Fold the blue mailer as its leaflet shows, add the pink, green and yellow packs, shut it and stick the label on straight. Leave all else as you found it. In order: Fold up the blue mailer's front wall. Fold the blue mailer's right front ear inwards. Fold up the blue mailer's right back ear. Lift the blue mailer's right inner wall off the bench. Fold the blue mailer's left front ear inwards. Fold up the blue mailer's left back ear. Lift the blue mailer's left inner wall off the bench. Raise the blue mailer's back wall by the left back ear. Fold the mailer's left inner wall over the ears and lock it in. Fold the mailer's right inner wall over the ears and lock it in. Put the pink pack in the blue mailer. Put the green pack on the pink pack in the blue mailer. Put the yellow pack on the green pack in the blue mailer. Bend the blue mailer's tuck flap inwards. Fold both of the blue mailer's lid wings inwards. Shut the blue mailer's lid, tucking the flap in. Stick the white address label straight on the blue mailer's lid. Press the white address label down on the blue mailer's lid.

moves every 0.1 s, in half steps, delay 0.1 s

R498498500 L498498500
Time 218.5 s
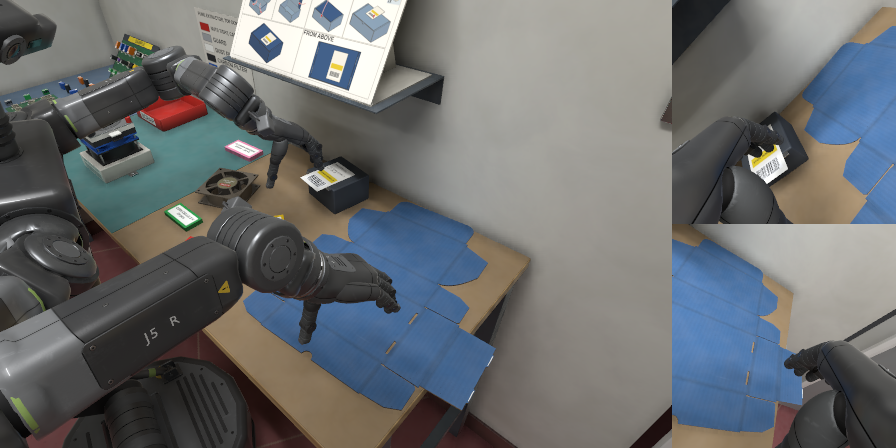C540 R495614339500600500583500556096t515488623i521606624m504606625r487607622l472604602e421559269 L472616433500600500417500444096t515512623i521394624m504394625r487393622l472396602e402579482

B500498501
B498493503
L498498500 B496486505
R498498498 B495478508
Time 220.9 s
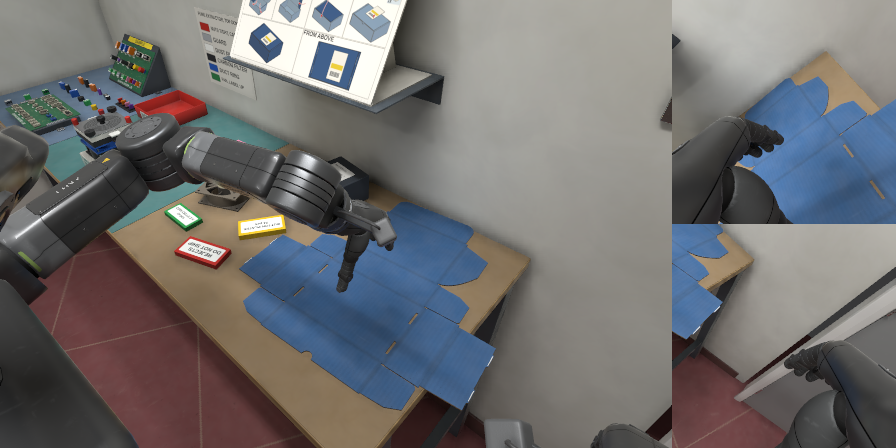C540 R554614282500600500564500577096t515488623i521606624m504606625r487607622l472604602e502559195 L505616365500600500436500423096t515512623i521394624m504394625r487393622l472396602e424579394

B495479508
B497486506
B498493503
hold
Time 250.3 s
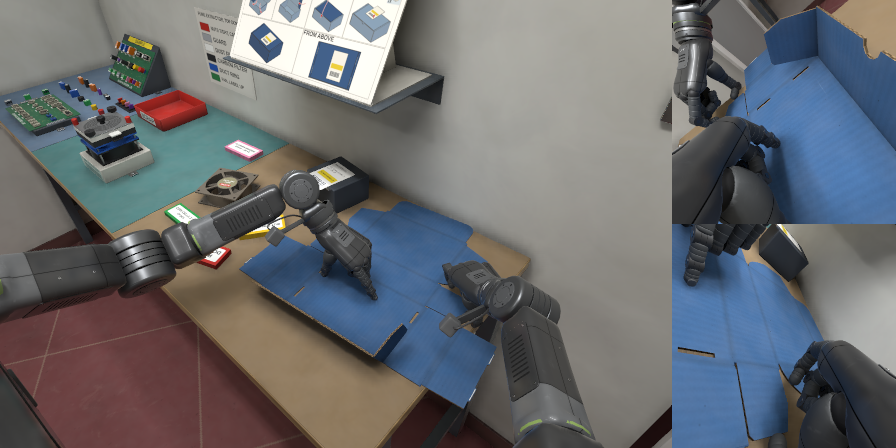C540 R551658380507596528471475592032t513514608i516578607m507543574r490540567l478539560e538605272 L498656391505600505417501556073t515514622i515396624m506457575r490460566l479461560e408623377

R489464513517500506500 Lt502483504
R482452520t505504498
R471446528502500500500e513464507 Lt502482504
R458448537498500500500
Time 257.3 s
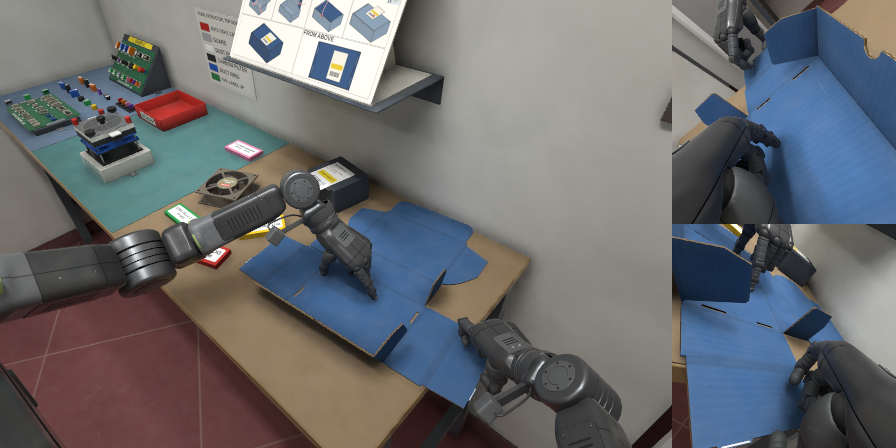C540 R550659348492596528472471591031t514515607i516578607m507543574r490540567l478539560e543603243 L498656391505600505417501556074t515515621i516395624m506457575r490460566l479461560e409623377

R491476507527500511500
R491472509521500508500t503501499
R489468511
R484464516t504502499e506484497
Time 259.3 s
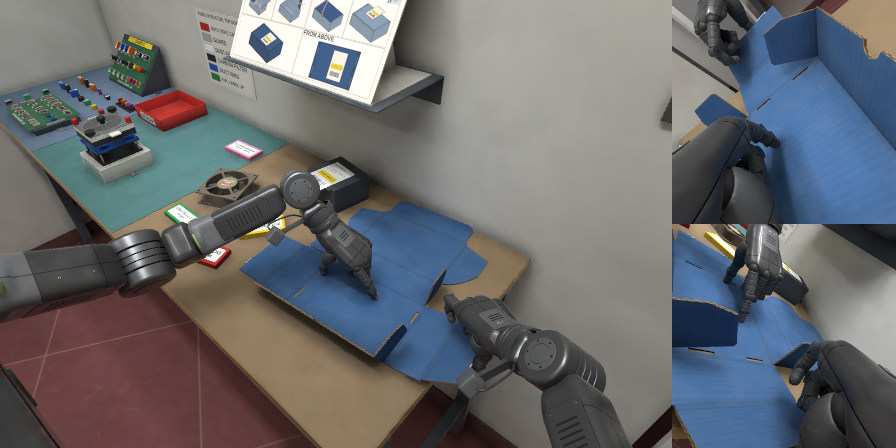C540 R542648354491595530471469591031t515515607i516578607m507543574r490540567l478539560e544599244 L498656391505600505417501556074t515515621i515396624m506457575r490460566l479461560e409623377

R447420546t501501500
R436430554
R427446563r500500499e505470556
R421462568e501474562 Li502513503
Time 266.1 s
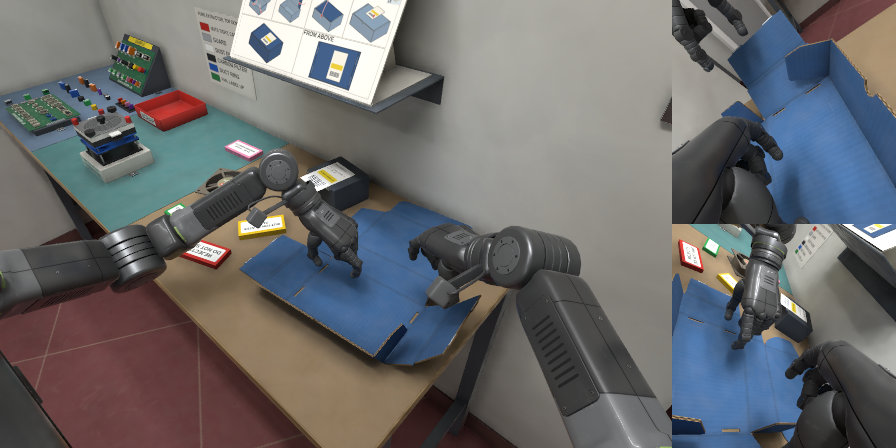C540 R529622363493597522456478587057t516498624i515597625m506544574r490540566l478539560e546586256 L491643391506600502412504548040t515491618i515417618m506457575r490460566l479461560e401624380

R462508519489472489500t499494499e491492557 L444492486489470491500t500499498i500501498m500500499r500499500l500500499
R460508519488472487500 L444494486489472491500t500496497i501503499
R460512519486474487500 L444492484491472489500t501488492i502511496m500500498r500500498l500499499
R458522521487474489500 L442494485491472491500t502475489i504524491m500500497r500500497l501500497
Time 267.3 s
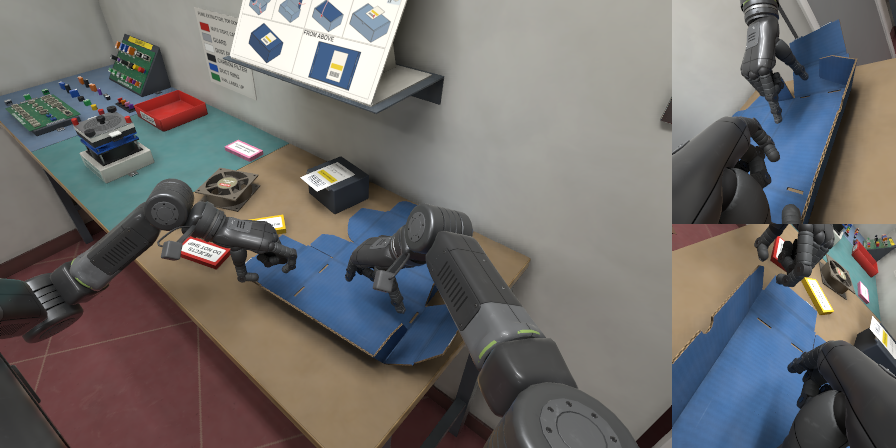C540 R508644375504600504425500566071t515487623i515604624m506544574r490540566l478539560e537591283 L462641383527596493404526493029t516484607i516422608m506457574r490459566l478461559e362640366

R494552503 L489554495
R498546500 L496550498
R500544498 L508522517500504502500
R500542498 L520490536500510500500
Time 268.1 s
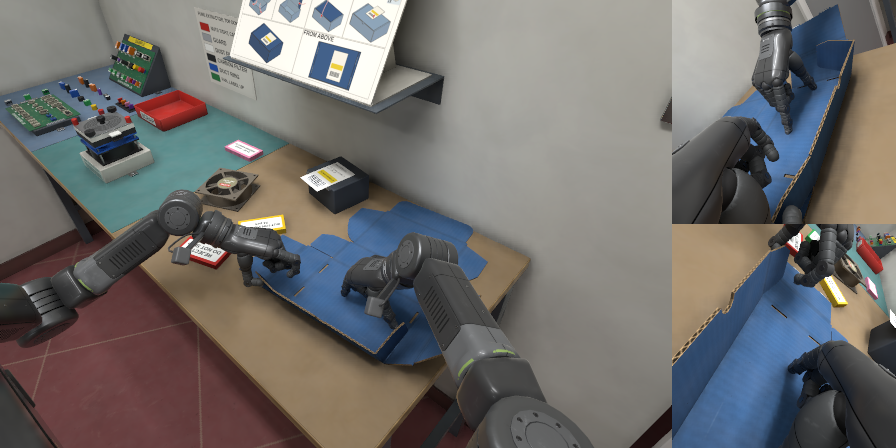C540 R506656377503600506425499566073t514485622i514603625m506544574r490540566l478539560e534599285 L463649387528596491404528497030t516484607i516422608m506457575r490459566l478461559e363640367

Rt501505502i502505498 L563480491500540500500t499500500
Rt501506502 L561486475500538500500
Rt501507503i502504499 L556496461500538500500
Rt501508503 L549504450500538502500t500499499
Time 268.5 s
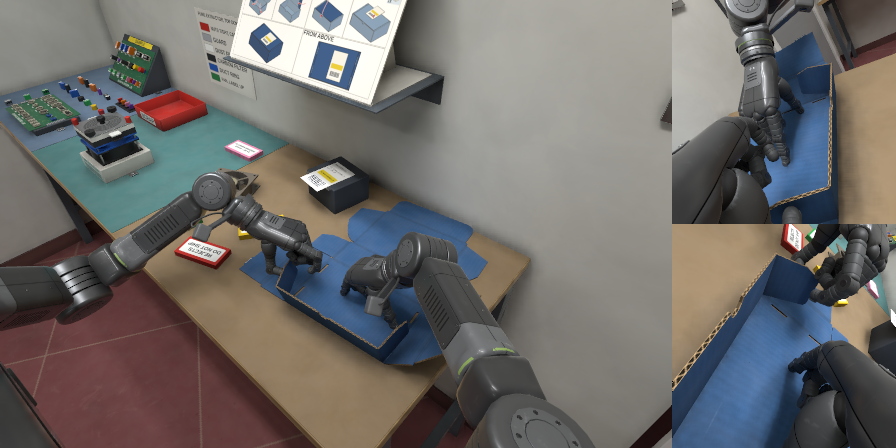C540 R506657377504600506425499566075t515484622i515604624m506544574r490540566l478539560e534599285 L475644387524596483407528525031t516485608i516422608m506457575r490459566l478461559e378635374

Rt501509503 L536514445500536502500
Ri502504499 L525522441498534500500
Rt500509503 L512528444498532500500
Ri501503499 L501526458500528500500
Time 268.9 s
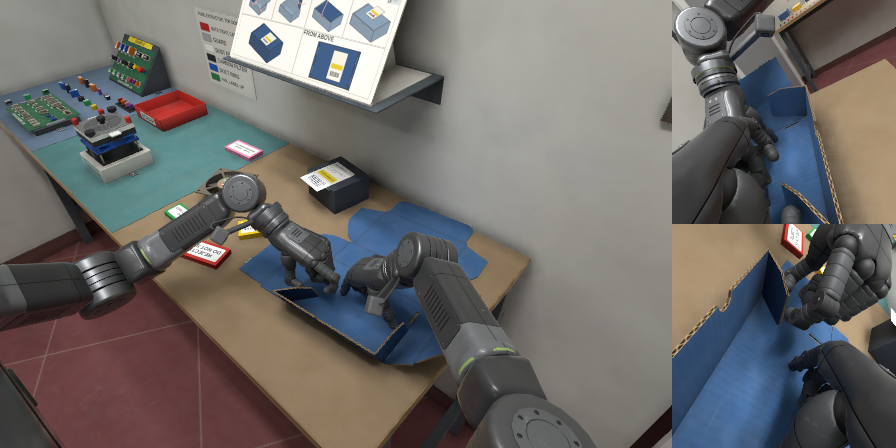C540 R506657377504600505425500567074t515486622i515606623m506544574r490540566l478539560e534599285 L482646376519596478416527547030t515484607i516422608m506457575r490459566l478461559e388634374

L495498505500512500500
Rt500509503 L490466552500494500500
R500538496i501501500 L479448583498480500500
L464450587498476500500
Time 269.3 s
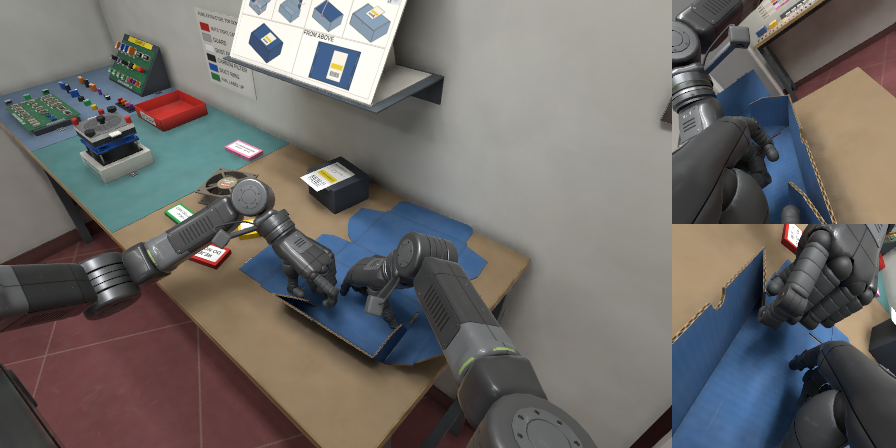C540 R506657377505600505425500567074t515487623i515607623m506544574r490540566l478539560e534598285 L482646374517596477421527555030t515484607i516422608m506457575r490459566l478461559e390633375

L447458579500476500500
Ri501500500 L440468573502476500500t500501500
Rt500510503 L461494581504474502500
L491516598508468501500
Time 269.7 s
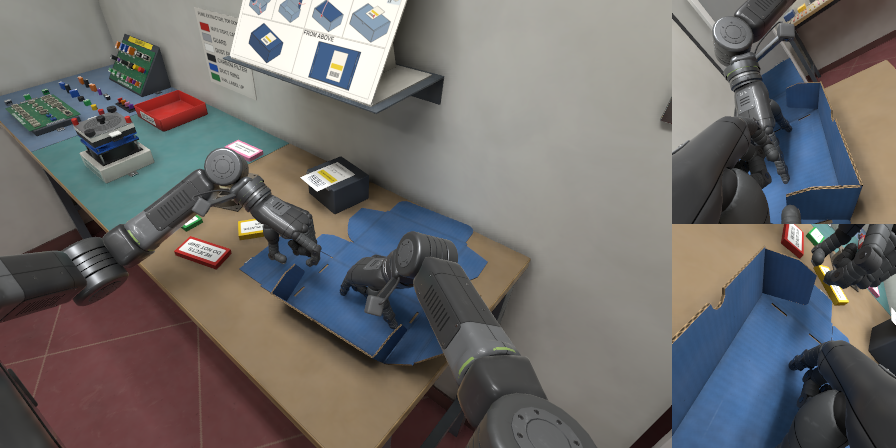C540 R506656377504600505425500567074t515486623i515607623m506544574r490540566l478539560e534599285 L472638389520596480413527542030t515484607i516422608m506457575r490459566l478461559e382629379

L515532609512464501500
Rt500511503i501499500 L521536610514462500500
L530540605516466502500
Rt500512503i501499501 L537544592517470504500
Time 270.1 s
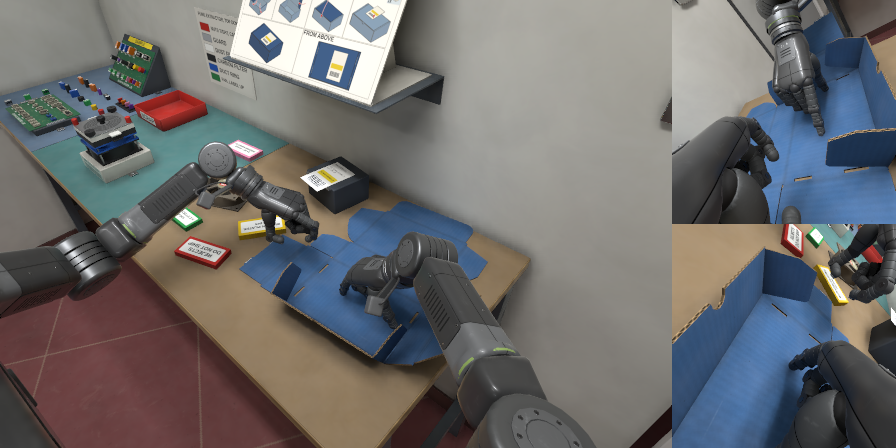C540 R506656377504600505425500567074t515486622i515607623m506544574r490540566l478539560e534599285 L472642409523597491406525523030t515485607i516422608m506457575r490459566l478461559e380628381

L529532559513480505500
Ri501498501 L515516528
Rt500513504
hold
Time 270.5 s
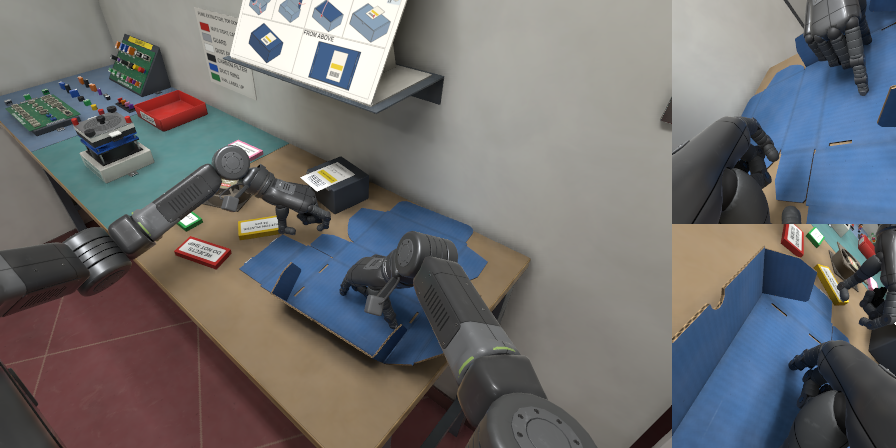C540 R506656377504600505425500567074t515486622i515607623m506544574r490540566l478539560e534598285 L476648422522598501403521511030t515485607i516422608m506457575r490459566l478461559e385626382

Rt500514504i501497501
hold
Rt500514504i501496501
Rt500514504i501494502 L504504504
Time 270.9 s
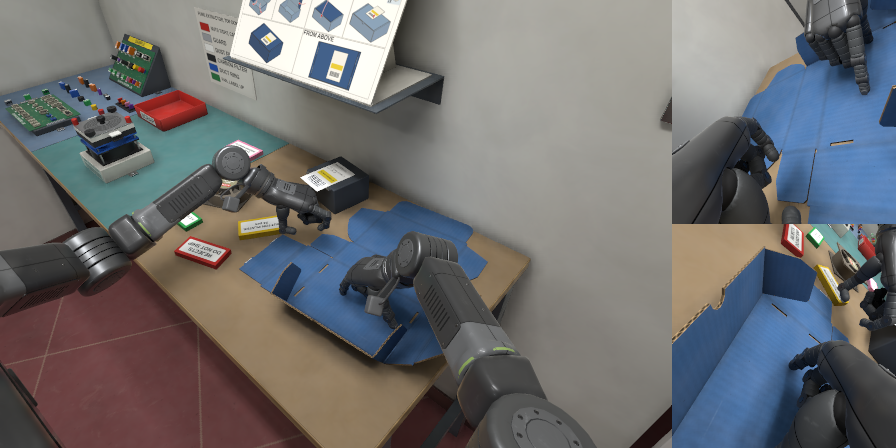C540 R506656377504600505425500567074t515486622i515607623m506544574r490540566l478539560e534599285 L477648422522598502403521511030t515485607i516422608m506457575r490459566l478461559e385626382

Ri501493502 L506506503
Rt500515504i501491503 L506504503
Ri502489503
Ri502488504
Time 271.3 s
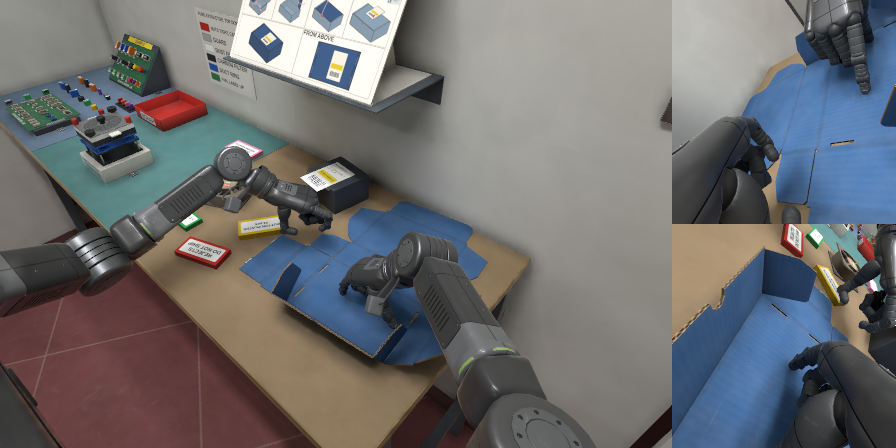C540 R506656377504600505425499567074t515486622i515607623m506544574r490540566l478539560e534599285 L477648422522598502403522511030t515485607i516422608m506457575r490459566l478461559e385626382

Rt500516504i502486504
Ri501485504
Rt500517504
Rt500518504
hold
Rt500519505
Rt500520505
hold
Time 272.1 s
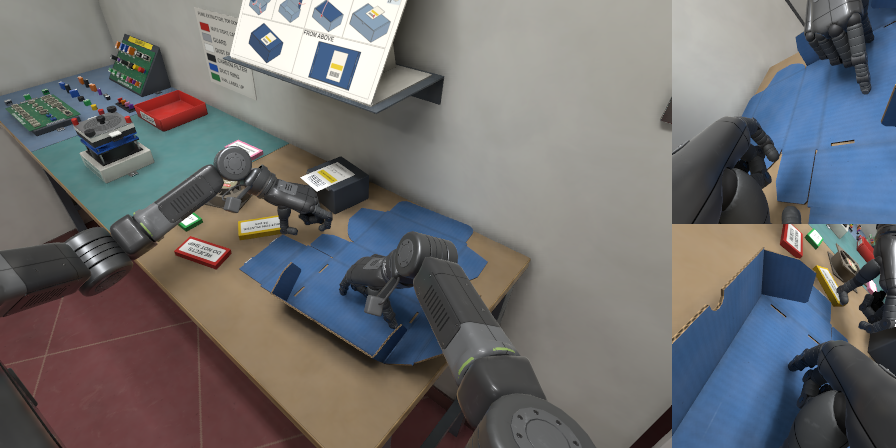C540 R506656377504600506425499567074t515485622i515606624m506544574r490540566l478539560e534599285 L477648422522598502403522511030t515485607i516422608m506457575r490459566l478461559e385626382

Rt500521505
hold
hold
Rt500522505
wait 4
Rt500523505
L505504505
L523522527509494505500
L546544549517486510500
Rt500523504 L552560546518486516500
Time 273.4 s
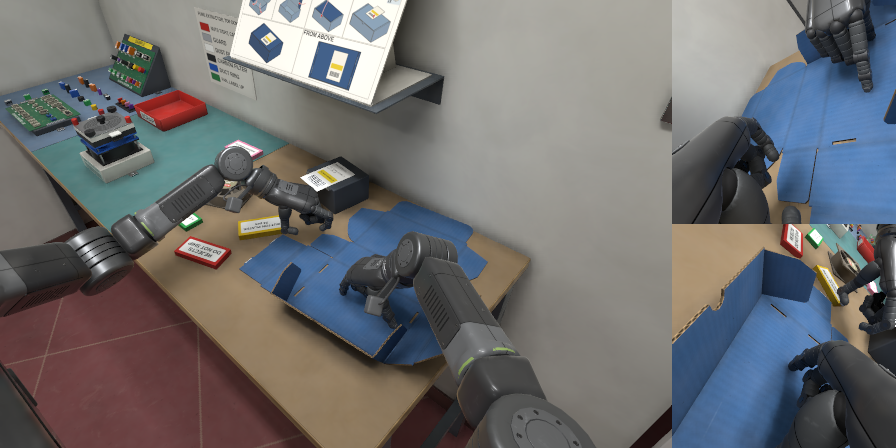C540 R506656377504600506425499567073t515486622i515606623m506544574r490540566l478539560e534599285 L478649424521598504403521510030t515485607i516422608m506457575r490459566l478461559e387626382

L539560526512492519500
L525544507506496515500
L518522498
Rt500524505i502485504 L515508494
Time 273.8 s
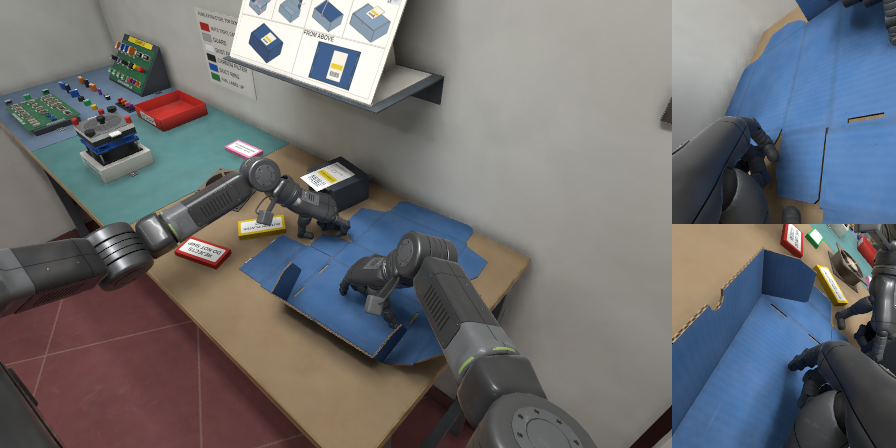C540 R506656377504600505425499567074t515486622i515606623m506544574r490540566l478539560e534599285 L485659430510599513401509505030t515485607i516422608m506457575r490459566l478461559e397623382

L515508492500502498500t501500500
L511502493500502484500
L507496495498500468500t502499500
L504492496495500458500
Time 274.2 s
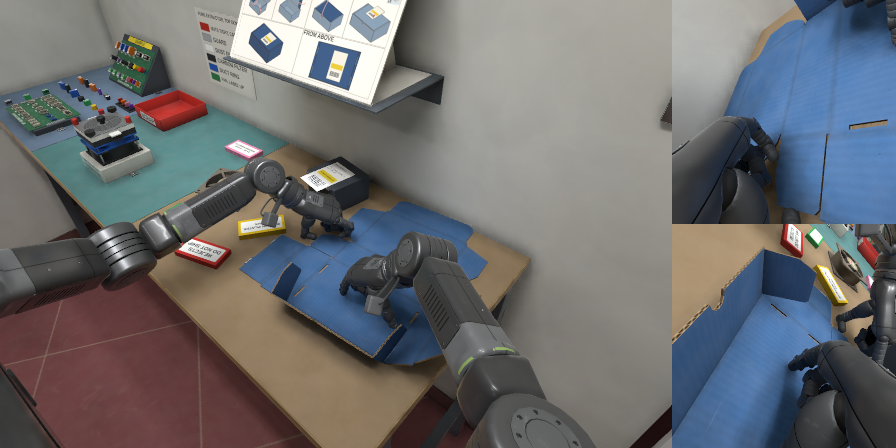C540 R506656377504600505425499567073t515487623i515606623m506544574r490540566l478539560e534599285 L487659429512598514401511506032t514486607i516422608m506457575r490459566l478461559e397623381

L504488496495500458500
Rt501525505 L507480495496500468500t503497499
L513470492498500480500t504497499
Rt500525505 L523456487t505496498
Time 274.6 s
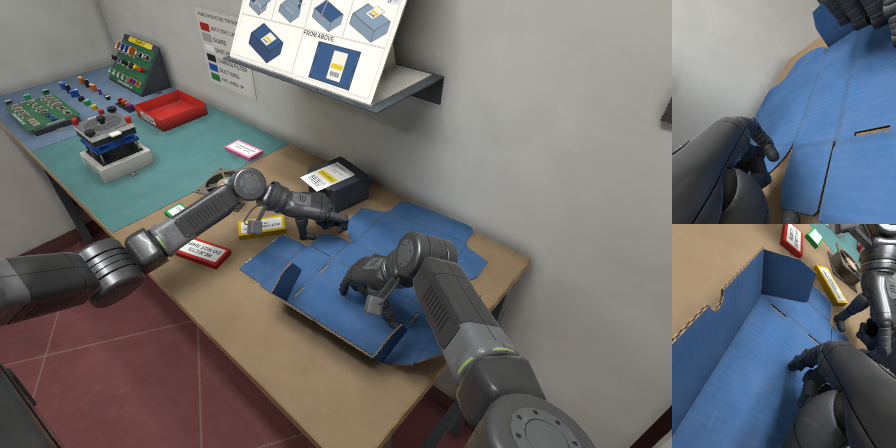C540 R506656377504600506426499567073t515486622i515606624m506544574r490540566l478539560e534599285 L487657429535593512406534505032t514487608i516422608m506457575r490459566l478461559e391630378

L530450480500500498500
L541448471498500502500
Rt500525505 L554454461498500504500t504497499
L563468454
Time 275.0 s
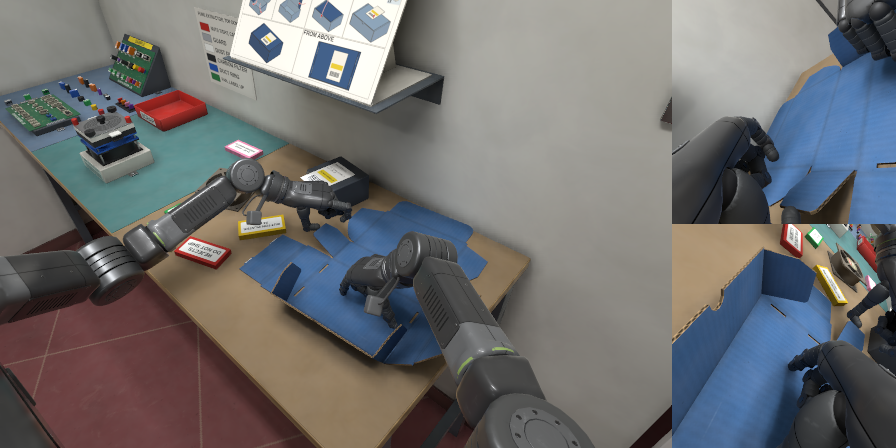C540 R506656377504600506426499567073t515486623i515606624m506544574r490540566l478539560e534599285 L490646427537592513407537505030t515484607i516422608m506457575r490459566l478461559e392628379

L567480452
L563498454500500504500t501500500
Ri501485504 L559522455501500510500t500501500
L552546462500500518500t499501500
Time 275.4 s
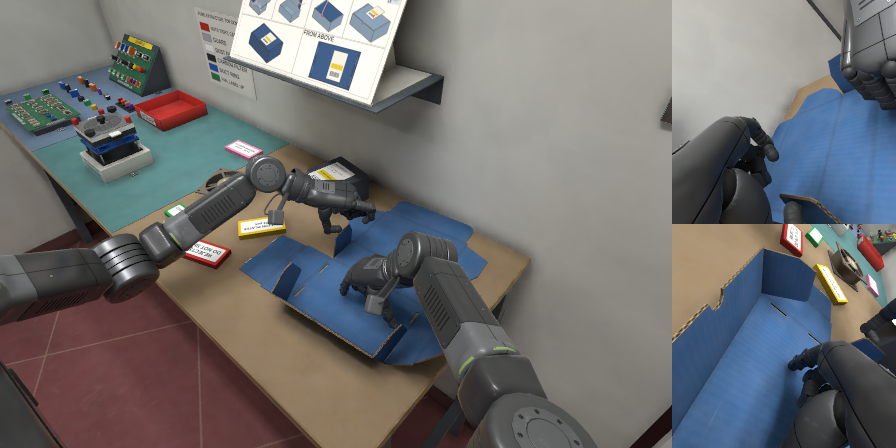C540 R506656377504600505426500567073t515487623i516606623m506544574r490540566l478539560e534598285 L503642417535593512406535505028t519482606i516422608m506457575r490459566l478461559e400627378

L548558466501500522500t499502500
L537562475501500522500t498502500
Rt500523505 L524556485502500518500
L502508502500498504500
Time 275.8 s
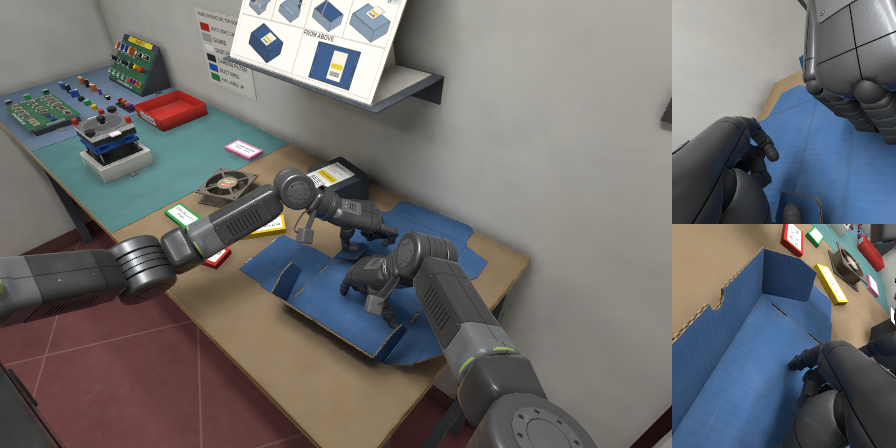C540 R506656377504600505426500567072t515487623i516606623m506544574r490540566l478539560e534598285 L511651411524596513403524506029t518483607i516422608m506457575r490459566l478461559e409625375

Ri501485504 L482454518499498488500t499501500
L458424535498500480500
L445428545498500482500
Rt500522505 L432446552499500488500
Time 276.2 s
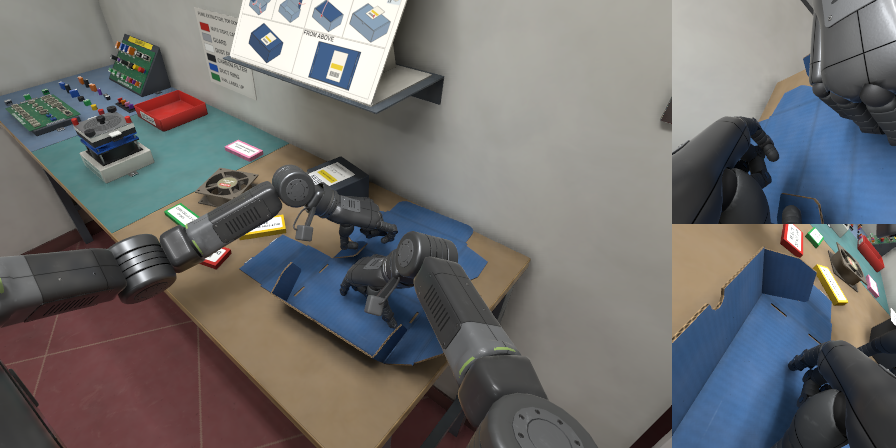C540 R506656377504600505425500567072t515488623i515606623m506544574r490540566l478539560e534598285 L509647412526596513403525505030t516484607i516422608m506457575r490459566l478461559e407625376

L424466553496502496500
Rt500521504 L411492545492504503500
L399510536489504507500
Rt500521504 L393522529485504510500
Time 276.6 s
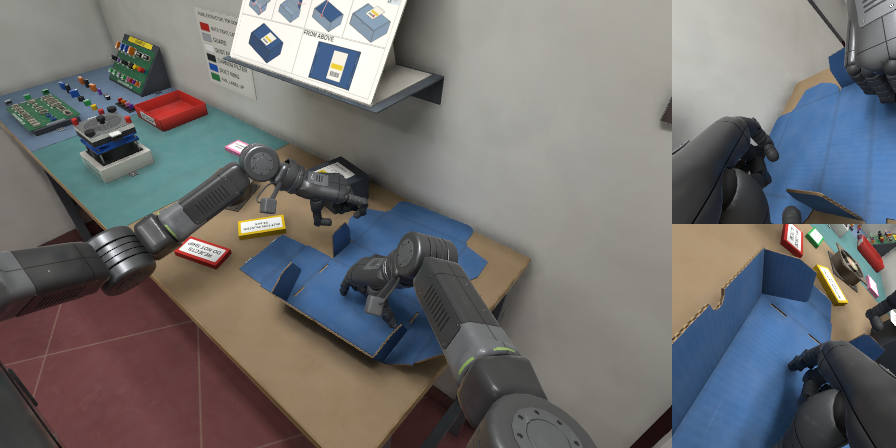C540 R506656377504600505425499567072t515487623i515606624m506544574r490540566l478539560e534599285 L494639421530595511405530505030t516485607i516422608m506457575r490459566l478461559e396625381

Rt500521504 L392524525485504510500
L397534516487504512500
L400544506491502511500
Rt500522504 L407556493494502515500
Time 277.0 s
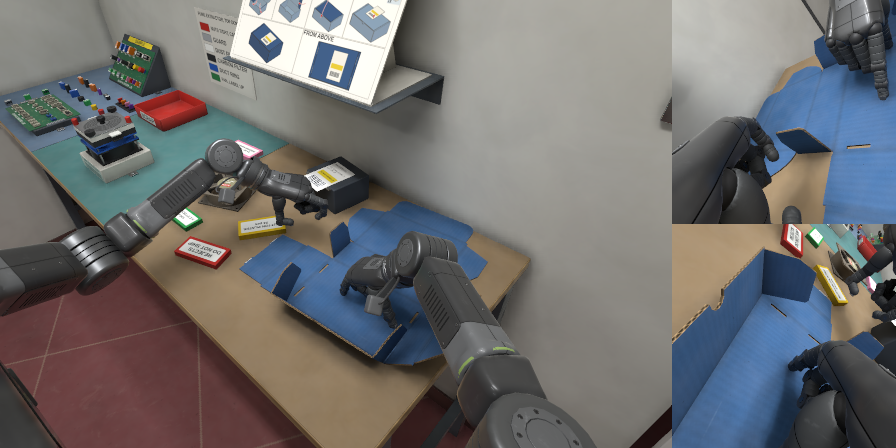C540 R506656377504600505425500567073t515487623i515606624m506544574r490540566l478539560e534599285 L473644425525597502403525505030t516485607i516422608m506457575r490459566l478461559e382626382

L414562486498500516500
Rt500522505 L444566484500500518500
L475562489500500520500
Rt500523505 L497542494500500516500
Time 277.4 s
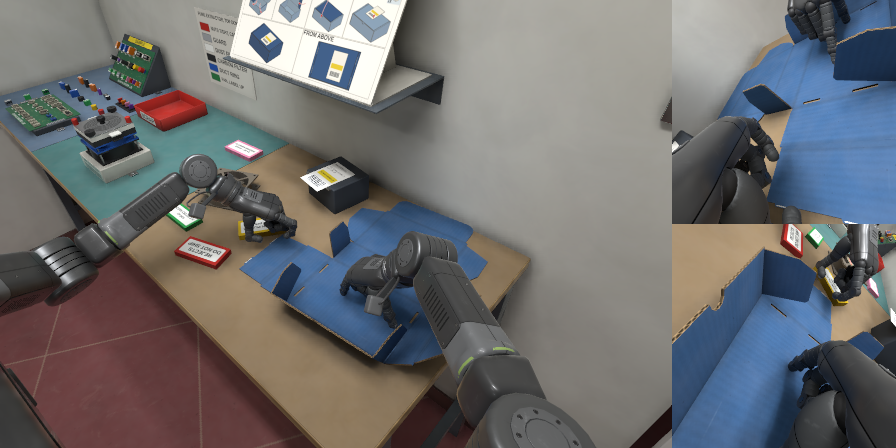C540 R506656377504600505425499567073t515487622i515605624m506544574r490540566l478539560e534599285 L456655422515599500401515505030t516485607i516422608m506457575r490459566l478461559e369629379

L504520500
hold
hold
Rt501522505
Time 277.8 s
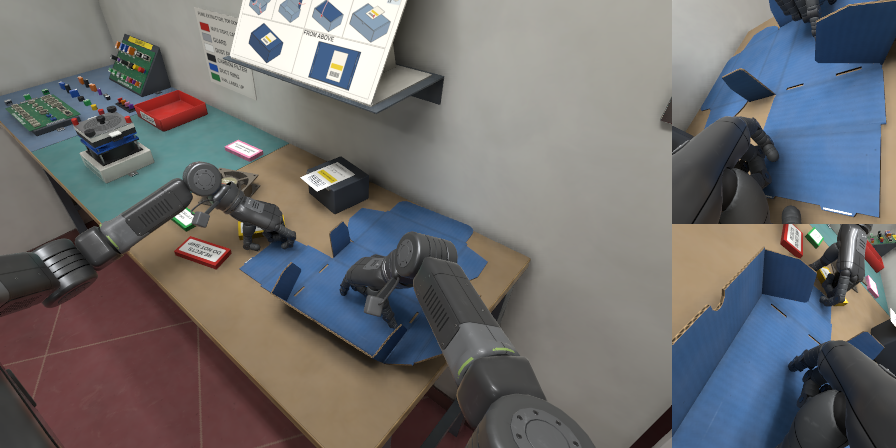C540 R506656377504600506425499567072t514487623i515605624m506544574r490540566l478539560e534599285 L455659421508600500400508505030t516484607i516422608m506457575r490459566l478461559e369630379

hold
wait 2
Rt501521504
hold
hold
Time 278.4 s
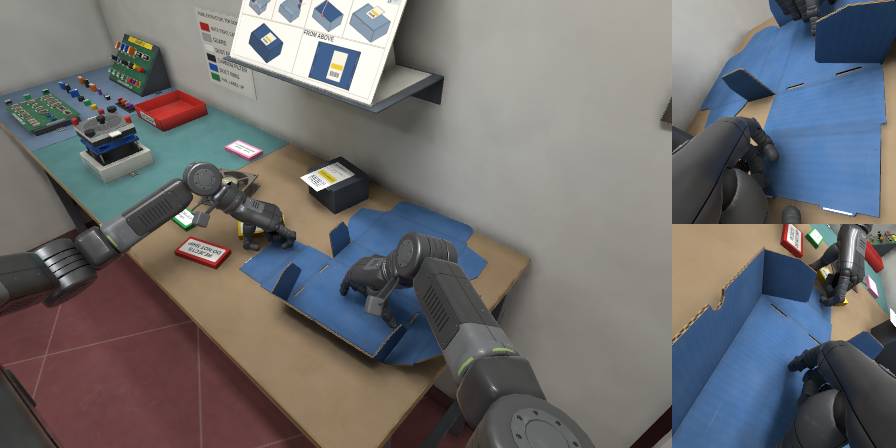C540 R506656377504600506425499567072t515487623i515605624m506544574r490540566l478539560e534599285 L455660421508600500400508505030t516484607i516422608m506457575r490459566l478461559e369630379

Rt501521504
L504508500
L510508497
L515508492
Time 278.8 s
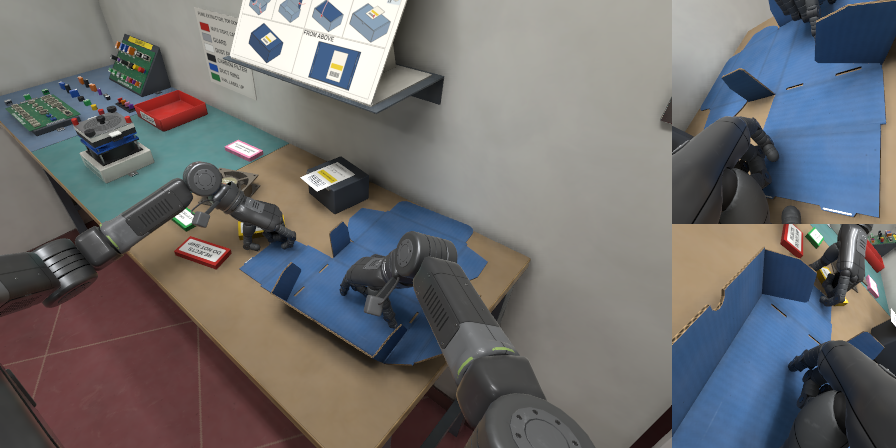C540 R506656377504600505425500567073t515487623i515605624m506544574r490540566l478539560e534599285 L455660421508600500400508505030t515484607i516422608m506457575r490459566l478461559e369630379

L519508490
Rt502522505 L519506490498502496500t502500501
L515502492498500482500
Rt502521505 L511496493496500468500
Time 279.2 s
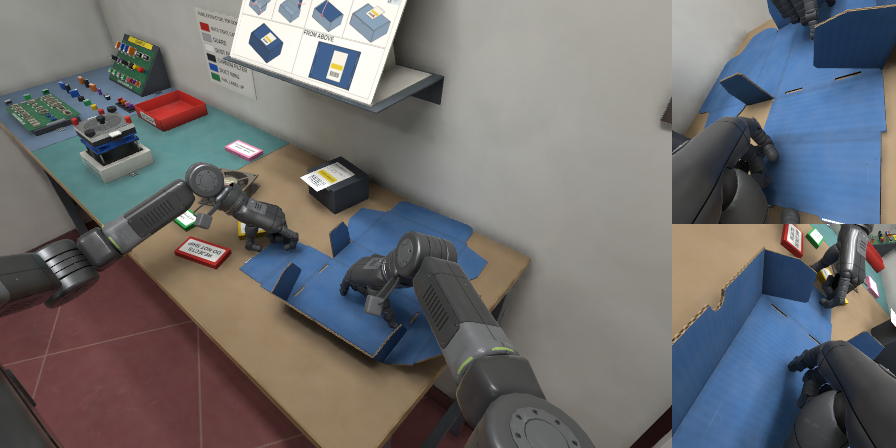C540 R506656377504600506425499567073t515487623i515605624m506544574r490540566l478539560e534599285 L457659420509600500401509505032t514486607i516422608m506457575r490459566l478461559e370630379

Rt501520504 L507494495495500458500t504498500
L507492495495502456500t504498499
L509488495497500458500t505497499
Ri502487503 L511482493498500462500t505497498
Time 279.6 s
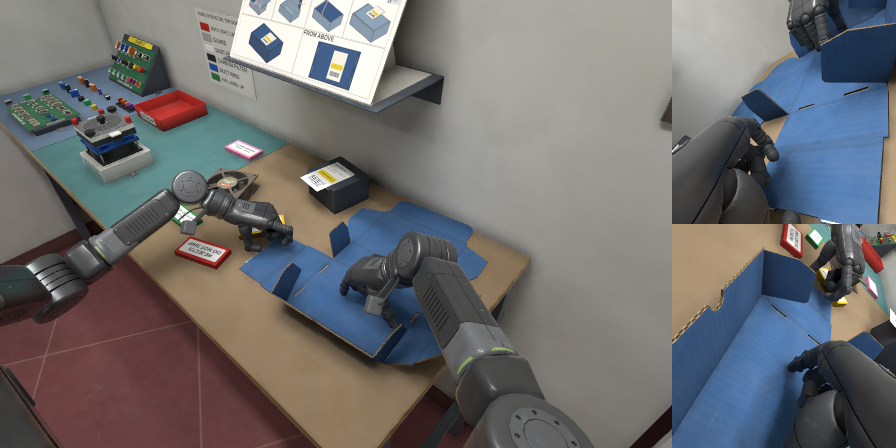C540 R506656377504600506425499567073t515486622i515605624m506544574r490540566l478539560e534599285 L457657420531595499405531505033t514487608i516422608m506457575r490459566l478461559e365634374

Rt501520505 L515472490497500474500t505496498
Rt501519504 L521462488t506495497
L532452480
L536456478498500500500t506494497
